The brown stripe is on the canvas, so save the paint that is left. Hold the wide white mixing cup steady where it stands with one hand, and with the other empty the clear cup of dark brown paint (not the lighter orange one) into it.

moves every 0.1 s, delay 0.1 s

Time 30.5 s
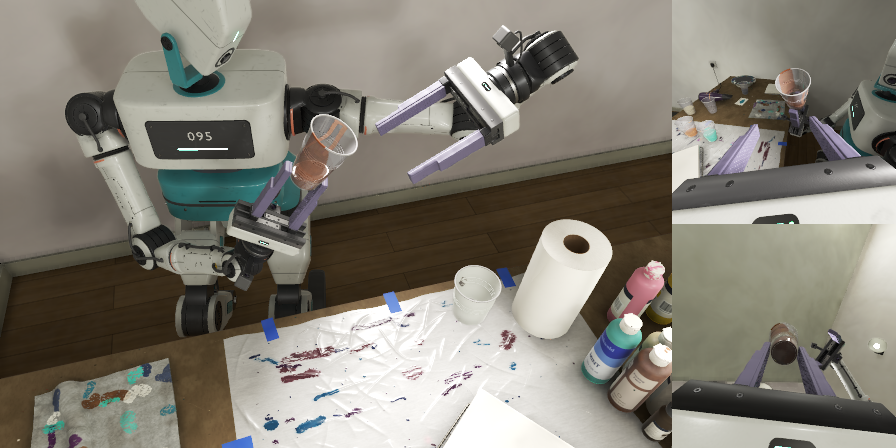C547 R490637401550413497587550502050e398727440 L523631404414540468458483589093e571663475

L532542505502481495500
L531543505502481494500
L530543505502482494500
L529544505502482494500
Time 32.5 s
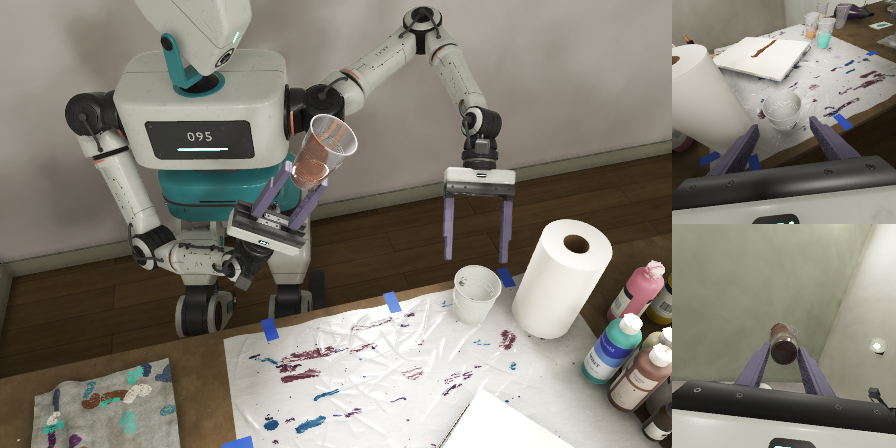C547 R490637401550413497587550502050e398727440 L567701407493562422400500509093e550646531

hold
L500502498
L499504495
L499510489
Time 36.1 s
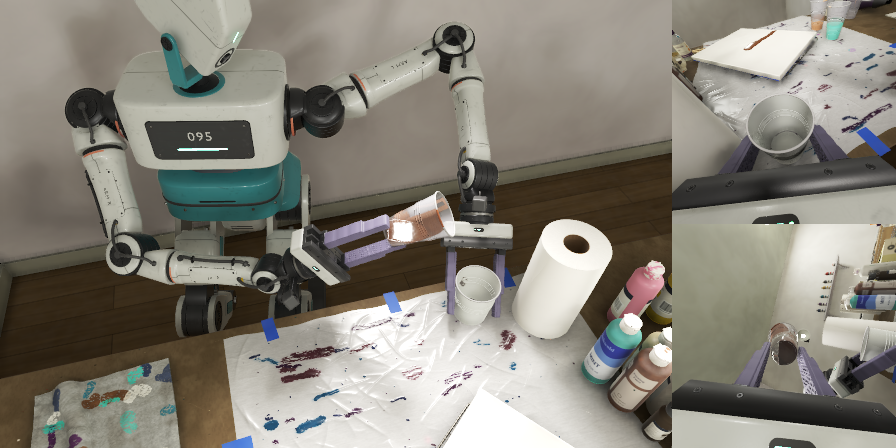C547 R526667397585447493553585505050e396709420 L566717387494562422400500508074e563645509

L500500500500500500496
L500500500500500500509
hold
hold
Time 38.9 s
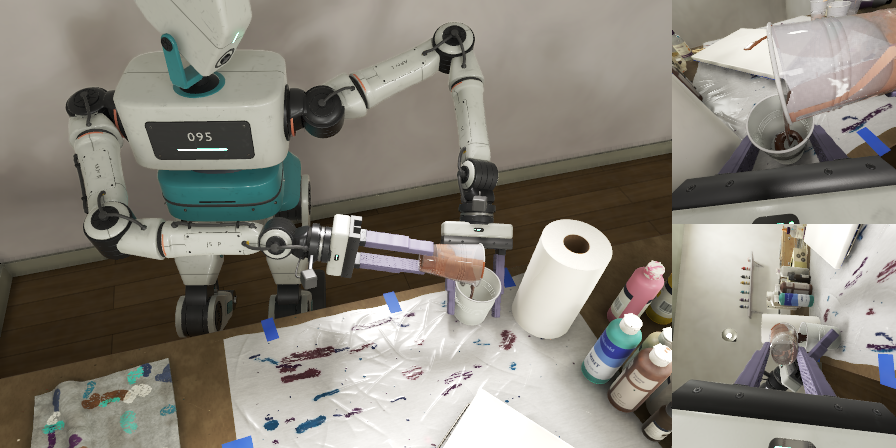C547 R542684396599513491488599509050e400676408 L566717387494562422400500508074e563645509

R498498499501500505500
hold
R499499500500500501500
hold
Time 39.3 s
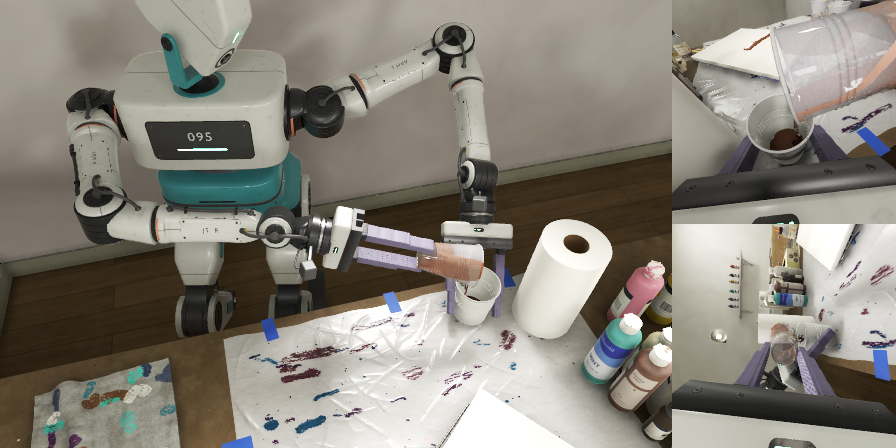C547 R541683396598520491481598511050e400666407 L566717387494562422400500508074e563645509

hold
hold
hold
hold
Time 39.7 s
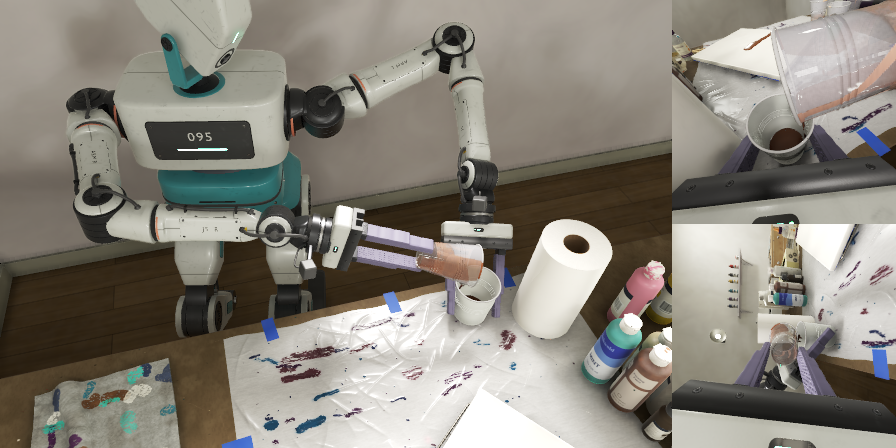C547 R541683396597521491480597510050e400665407 L566717387494562422400500508074e563645509

hold
hold
hold
hold
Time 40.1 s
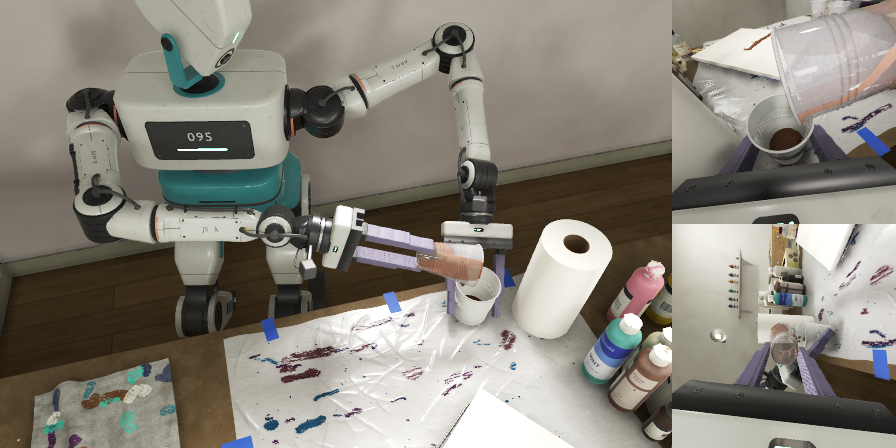C547 R541683396597521491480597510050e400665407 L566717387494562422400500508074e563645509

hold
hold
hold
hold
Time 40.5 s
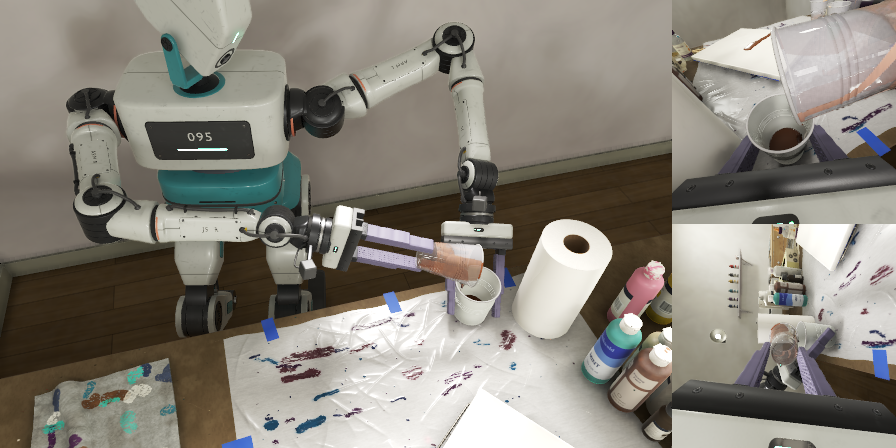C547 R541683396597521491480597510050e400665407 L566717387494562422400500508074e563645509

hold
hold
hold
hold
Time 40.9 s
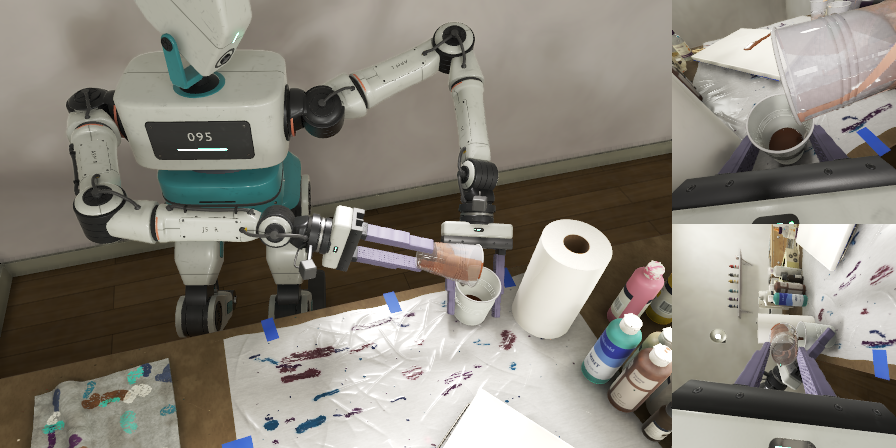C547 R541683396597521491480597510050e400665407 L566717387494562422400500508074e563645509

hold
hold
hold
hold
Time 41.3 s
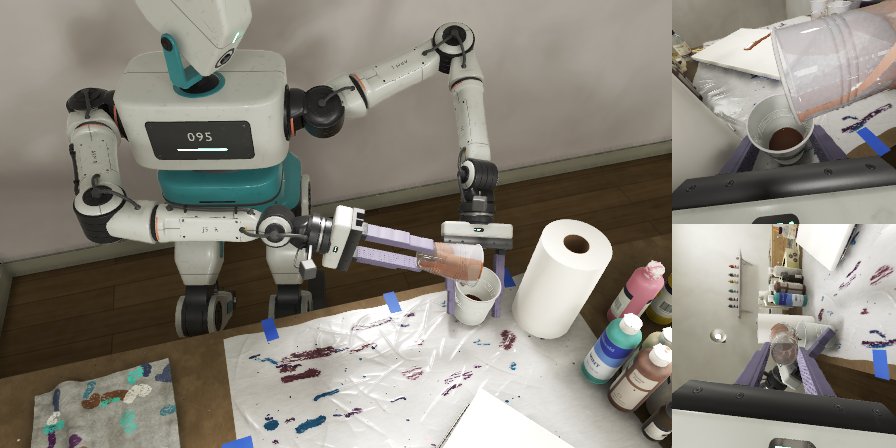C547 R541683396597521491480597510050e400665407 L566717387494562422400500508074e563645509

hold
hold
hold
hold
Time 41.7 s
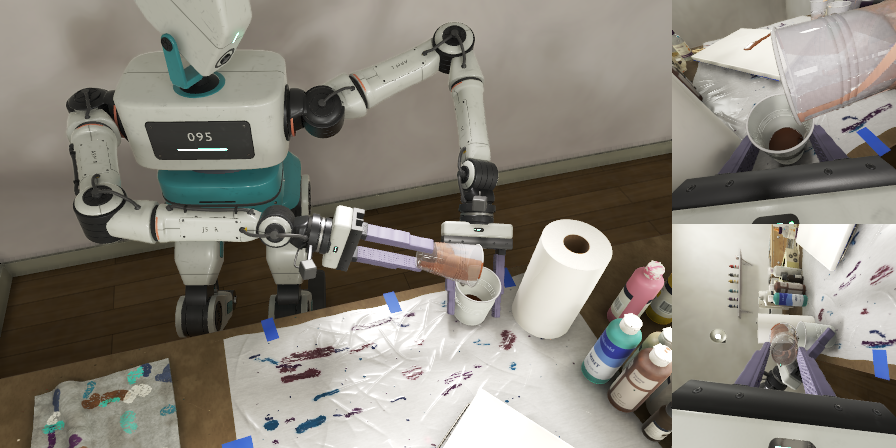C547 R541683396597521491480597510050e400665407 L566717387494562422400500508074e563645509

hold
hold
hold
hold
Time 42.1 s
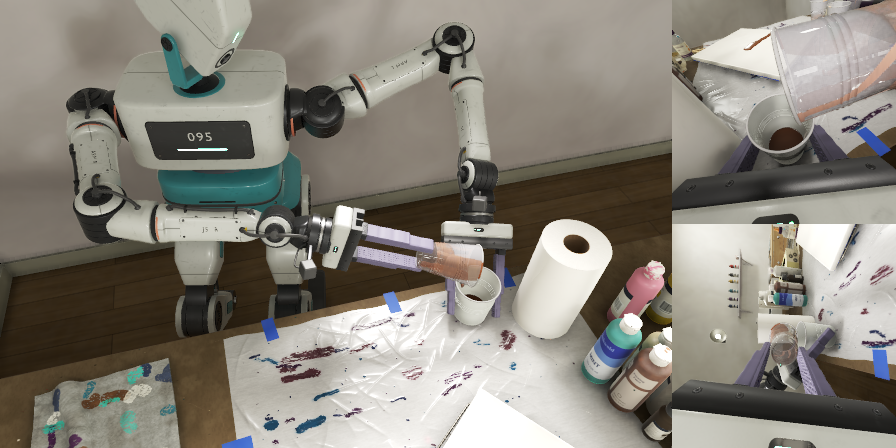C547 R541683396597521491480597510050e400665407 L566717387494562422400500508074e563645509

hold
hold
hold
hold
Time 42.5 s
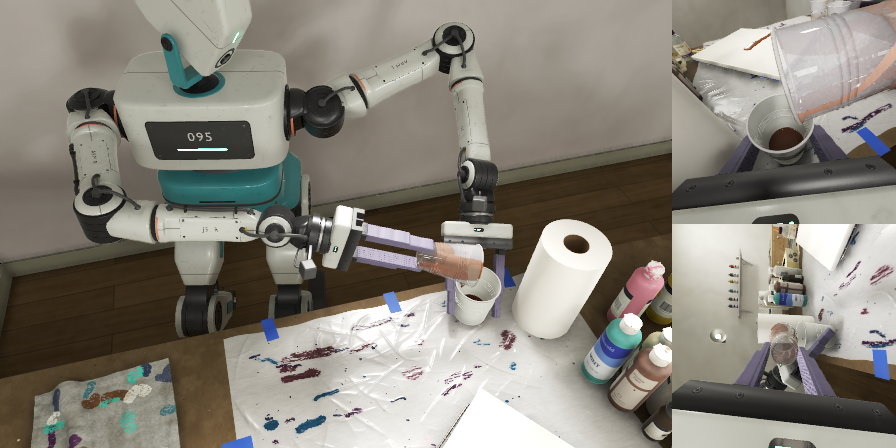C547 R541683396597521491480597510050e400665407 L566717387494562422400500508074e563645509

hold
hold
hold
hold
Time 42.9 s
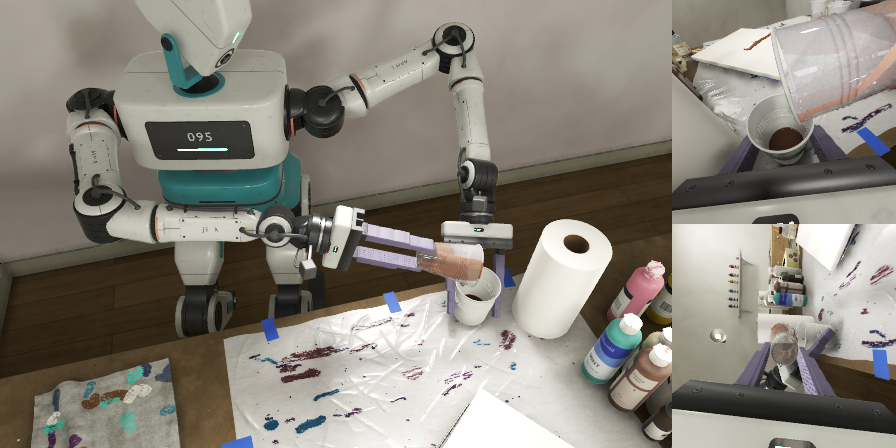C547 R541683396597521491480597510050e400665407 L566717387494562422400500508074e563645509

hold
hold
hold
hold
